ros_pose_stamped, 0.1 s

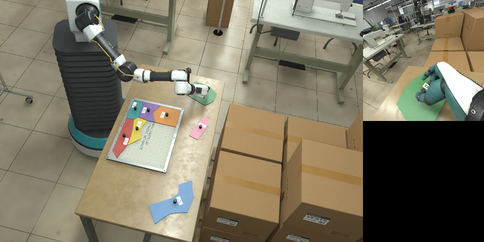R 647 -398 60, 24 70 -67, 94 -33 0, 23, tips 14 20 125, 15 73 125, 7 44 74, -10 40 66, -21 39 59. Base. Camera 236 -1763 1517, 14 60 -78, 99 -13 8
pose: {position: {x: 0.6470, y: -0.3977, z: 0.0602}, orientation: {x: -0.744, y: -0.529, z: -0.332, w: 0.236}}
gripper: {position: 0.0231}
thumb: {thumb_x: 0.0145, thumb_y: 0.0202, thumb_z: 0.1246}
index: {index_x: 0.0152, index_y: 0.0731, index_z: 0.1255}
middle: {middle_x: 0.0067, middle_y: 0.0436, middle_z: 0.0737}
ring: {ring_x: -0.0095, ring_y: 0.0400, ring_z: 0.0659}
little: {little_x: -0.0213, little_y: 0.0387, little_z: 0.0594}
base: {forward: 0.0000, left: 0.0000, turn_left: 0.000}

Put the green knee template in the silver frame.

pose: {position: {x: 0.6490, y: -0.3966, z: 0.0459}, orientation: {x: -0.739, y: -0.538, z: -0.329, w: 0.239}}
gripper: {position: 0.0228}
thumb: {thumb_x: 0.0145, thumb_y: 0.0203, thumb_z: 0.1246}
index: {index_x: 0.0149, index_y: 0.0738, index_z: 0.1249}
middle: {middle_x: 0.0067, middle_y: 0.0437, middle_z: 0.0738}
ring: {ring_x: -0.0096, ring_y: 0.0401, ring_z: 0.0654}
little: {little_x: -0.0209, little_y: 0.0391, little_z: 0.0588}
